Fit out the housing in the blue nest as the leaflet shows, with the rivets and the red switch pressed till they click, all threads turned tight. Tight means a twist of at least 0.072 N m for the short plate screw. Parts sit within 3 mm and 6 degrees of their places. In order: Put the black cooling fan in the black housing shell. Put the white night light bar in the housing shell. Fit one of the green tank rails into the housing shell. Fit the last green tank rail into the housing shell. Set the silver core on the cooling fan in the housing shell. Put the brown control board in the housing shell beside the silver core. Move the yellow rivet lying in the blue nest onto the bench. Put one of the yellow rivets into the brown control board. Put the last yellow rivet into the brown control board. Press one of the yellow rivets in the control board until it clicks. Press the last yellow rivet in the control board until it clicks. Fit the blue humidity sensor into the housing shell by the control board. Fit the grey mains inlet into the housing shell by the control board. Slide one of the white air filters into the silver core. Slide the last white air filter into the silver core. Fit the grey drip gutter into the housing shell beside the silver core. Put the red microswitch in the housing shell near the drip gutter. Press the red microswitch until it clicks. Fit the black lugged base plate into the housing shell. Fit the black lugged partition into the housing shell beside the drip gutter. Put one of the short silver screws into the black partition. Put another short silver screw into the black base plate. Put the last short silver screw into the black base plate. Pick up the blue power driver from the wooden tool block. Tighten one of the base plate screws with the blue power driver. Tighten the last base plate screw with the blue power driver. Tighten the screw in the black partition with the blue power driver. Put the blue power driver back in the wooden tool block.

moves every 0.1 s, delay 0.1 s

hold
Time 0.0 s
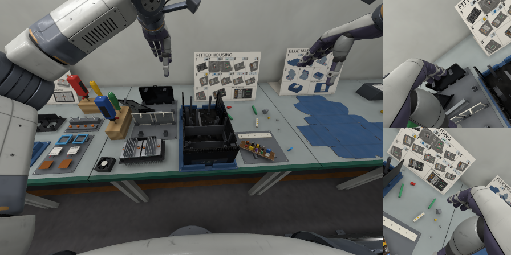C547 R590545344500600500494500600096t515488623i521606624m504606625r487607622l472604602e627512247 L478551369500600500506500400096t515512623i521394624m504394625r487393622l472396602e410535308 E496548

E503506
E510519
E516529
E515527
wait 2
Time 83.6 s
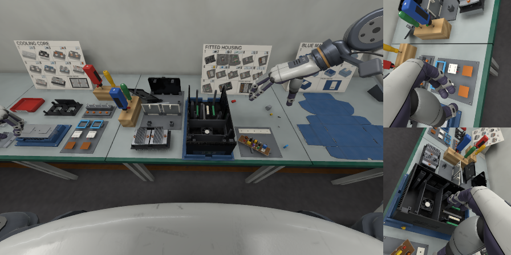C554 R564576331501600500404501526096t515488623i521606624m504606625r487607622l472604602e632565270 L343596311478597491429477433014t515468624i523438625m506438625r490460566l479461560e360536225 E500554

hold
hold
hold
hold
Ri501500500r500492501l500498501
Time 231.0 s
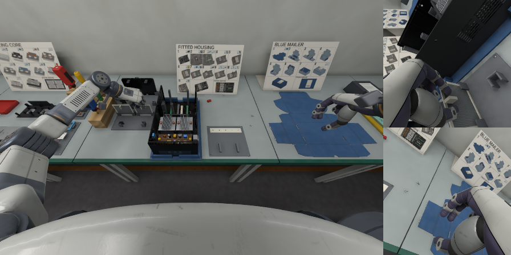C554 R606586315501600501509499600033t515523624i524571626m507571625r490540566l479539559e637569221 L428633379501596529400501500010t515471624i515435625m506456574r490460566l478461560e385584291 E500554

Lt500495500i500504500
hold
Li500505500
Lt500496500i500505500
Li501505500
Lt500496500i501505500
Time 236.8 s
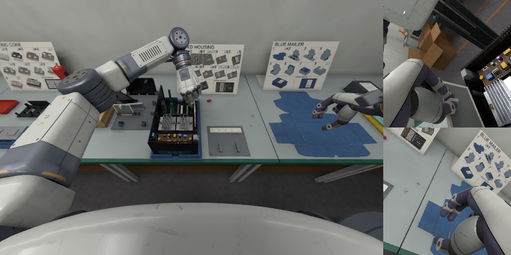C554 R606586315501600501509499600033t515523624i524571626m507571625r490540566l479539559e637569221 L499597347530595492493510599000t515465625i517448626m506455566r490458558l478460553e430560320 E500554

L500506500e499495500
L501510500e498497499
L503510499e501499500
L505505500e505501501
L506502500e506502501
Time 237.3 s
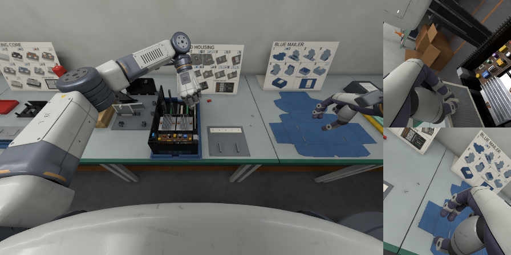C554 R606586315501600501509499600033t515523624i524571626m507571625r490540566l479539559e637569221 L500601347529595493496508600000t515465625i517448626m506455566r490458558l478460553e430559320 E500554

L505502500e505501501
L503505500
L501506500
L500505501
L500502502
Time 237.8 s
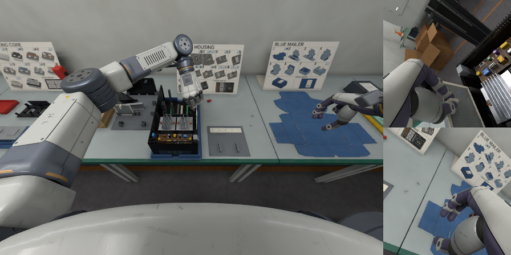C554 R606586315501600501509499600033t515523624i524571626m507571625r490540566l479539559e637569221 L501603347529595493496509600000t515465625i517448626m506455566r490458558l478460553e432559321 E500554

L500500503
L500500503
L500501501501500500500
L500502499502500500500
L500503497503500500500
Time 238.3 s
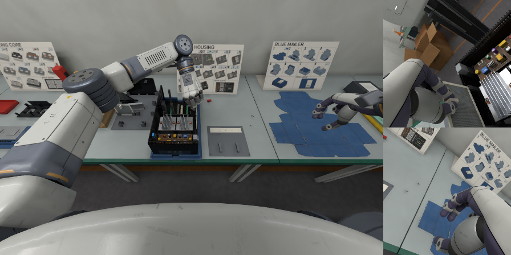C554 R606586315501600501509499600033t515523624i524571626m507571625r490540566l479539559e637569221 L501603348529595494496508600000t515465625i517448626m506455566r490458558l478460553e433560321 E500554

L500503497503500500500
L500502497503500500500
L500502497503500500500
L500504498
L500505498
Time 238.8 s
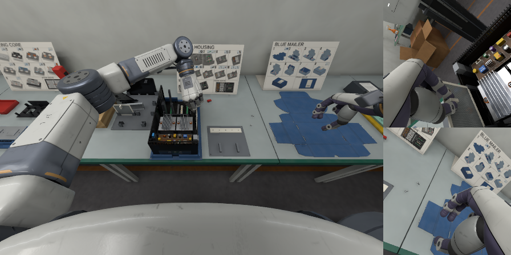C554 R606586315501600501509499600033t515523624i524571626m507571625r490540566l479539559e637569221 L501604347529596499496503600000t515465625i517448626m506455566r490458558l478460553e430560320 E500554

L500504499
hold
hold
hold
L501505500500500501500
L502510500499500502500
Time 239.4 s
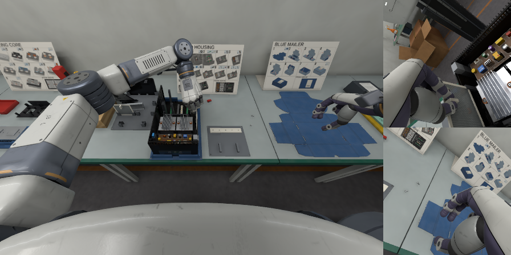C554 R606586315501600501509499600033t515523624i524571626m507571625r490540566l479539559e637569221 L501606346529596499496502600000t515465625i517448626m506455566r490458558l478460553e429561320 E500554

L502516499
L501519500
L500522500
L500522500e501507499
L500522500
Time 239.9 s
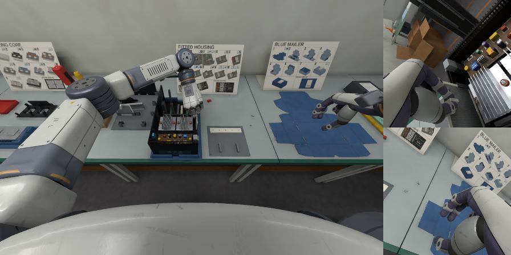C554 R606586315501600501509499600033t515523624i524571626m507571625r490540566l479539559e637569221 L502614346528596498496503600000t515465625i517448626m506455566r490458558l478460553e431565320 E500554

L500520500
L500515499
L500509499
L500506499
L500505499
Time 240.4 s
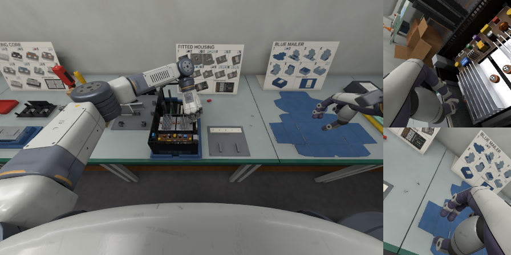C554 R606586315501600501509499600033t515523624i524571626m507571625r490540566l479539559e637569221 L502622346528596498496503600000t515465625i517449625m506455566r490458558l478460553e432568319 E500554

L500503499
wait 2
Lt500496499i500501500
Lt500499500i500499500
Lt500502500i500498501
L500501500t500504500i499496501
Lt500509499i498486500m500500502r500500502l500500501
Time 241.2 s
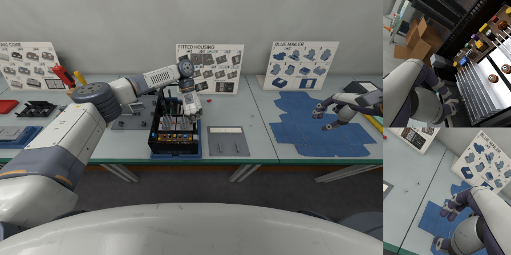C554 R606586315501600501509499600033t515523624i524571626m507571625r490540566l479539559e637569221 L502623346528596498496503600000t515467625i517449626m506455566r490458558l478460553e432569319 E500554

Li498484501m500501505r500501504l501501503
Lt500501499i499492499m500501505r500501505l501502503
Lt500495500i500499500m500501505r500501505l501502503
L500496500i500502499r500501503l500500502
L500491500m500500502r500500502l500500502
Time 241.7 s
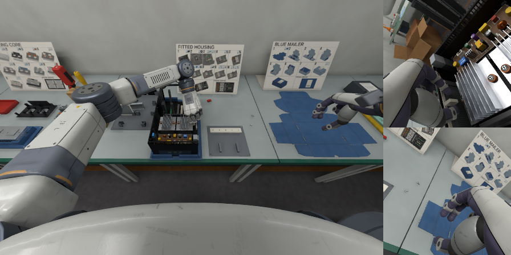C554 R606586315501600501509499600033t515523624i524571626m507571625r490540566l479539559e637569221 L502623346528596498496503600009t515471624i515436626m506457572r490459564l479462557e432569319 E500554

L500484500m500500502r500500501
L500478500l500500501
L500475500i500501500
L500477500e498485502
L500483500e498487501
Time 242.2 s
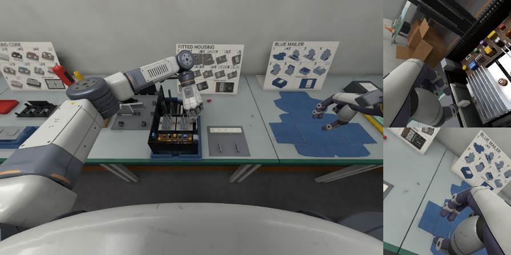C554 R606586315501600501509499600033t515523624i524571626m507571625r490540566l479539559e637569221 L502614346528596498496503600007t515469625i515437625m506457574r490460566l479461559e431565320 E500554

Le500494501
L500498499500501500500
hold
hold
B500501500
B500510499
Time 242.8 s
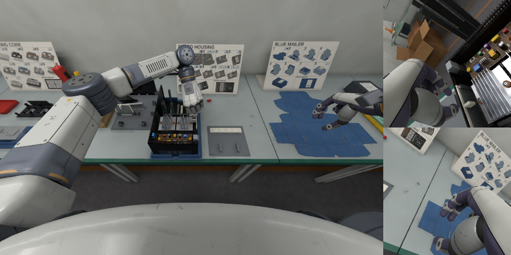C554 R606586315501600501509499600033t515523624i524571626m507571625r490540566l479539559e637569221 L502610346528596498497503600007t515469625i515438625m506457574r490460566l479461559e431562320 E500554

B500525499
B500539498
B500545498
B500541498
B500528498
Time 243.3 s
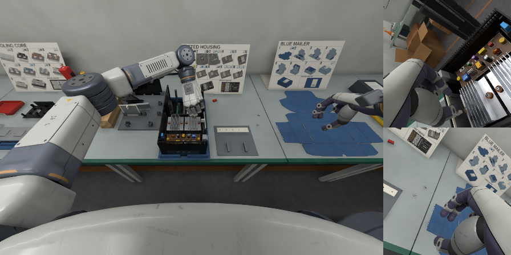C554 R606586315501600501509499600033t515523624i524571626m507571625r490540566l479539559e637569221 L502610346528596498497503600007t515469625i515438625m506457574r490460566l479461559e431562320 E500554

L505500500
hold
hold
hold
hold
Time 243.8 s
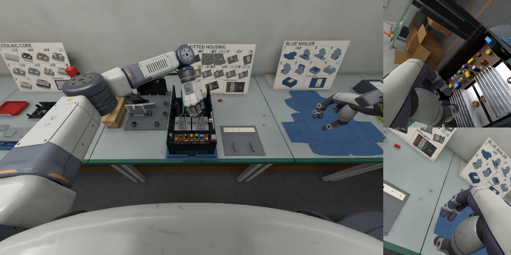C554 R606586315501600501509499600033t515523624i524571626m507571625r490540566l479539559e637569221 L502610346528596498497503600007t515469625i515438625m506457574r490460566l479461559e431562320 E500554

hold
hold
hold
hold
hold
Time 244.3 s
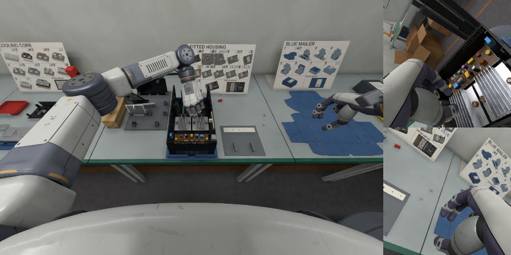C554 R606586315501600501509499600033t515523624i524571626m507571625r490540566l479539559e637569221 L502610346528596498496503600007t515469625i515438625m506457574r490460566l479461559e431562320 E500554

hold
L492500503500496501500t500503500i500497500
L484500506499491502500
L473500510499486502500
L467500512499483502500
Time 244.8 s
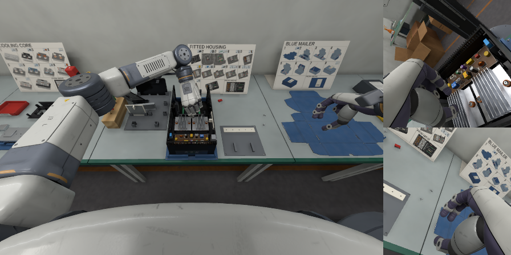C554 R606586315501600501509499600033t515523624i524571626m507571625r490540566l479539559e637569221 L499610347526596499491503600010t515471625i515436625m506457574r490460566l479461559e428562320 E500554

L463500514499481503500e467496492
L463500514499481504500
L464499514499480504500
L464500513499480503500
L463500514498480503500
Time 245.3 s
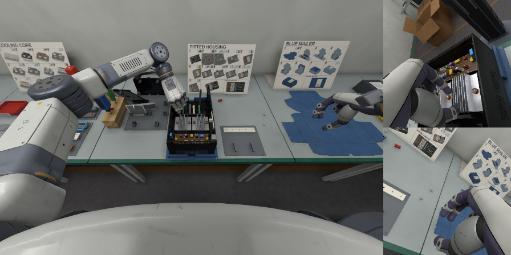C554 R606586315501600501509499600033t515523624i524571626m507571625r490540566l479539559e637569221 L481610354520598505460503592011t515472625i515435625m506457575r490460566l479461559e413561316 E500554

L462501514498480503500
L463500515498481503500e477495488
L463500515498481503500
L463499515498480503500
L463500514498480503500
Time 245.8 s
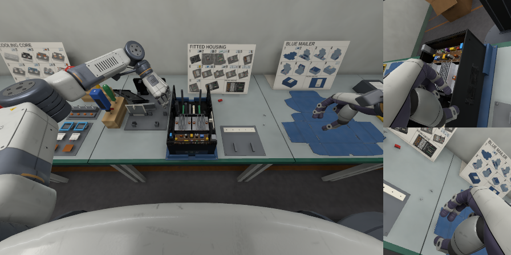C554 R606586315501600501509499600033t515523624i524571626m507571625r490540566l479539559e637569221 L463610362513599508432503573011t515472625i515435625m506457575r490460566l479461559e401560310 E500554

L463500514498480503500
L463500515497480503500
L463500515497480502500e488496493
L463500515497480502500e489495493
L462500515497481502500e491495494
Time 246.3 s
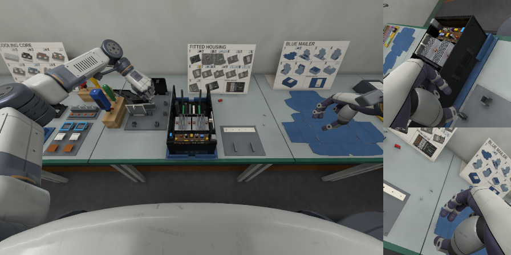C554 R606586315501600501509499600033t515523624i524571626m507571625r490540566l479539559e637569221 L444610369506600506411503545011t515472625i515435625m506457575r490460566l479461559e393560305 E500554

L463500515497481502500
L462499515497480502500
L464502514497481502500
L469514513498483502500
L475526510498487502500
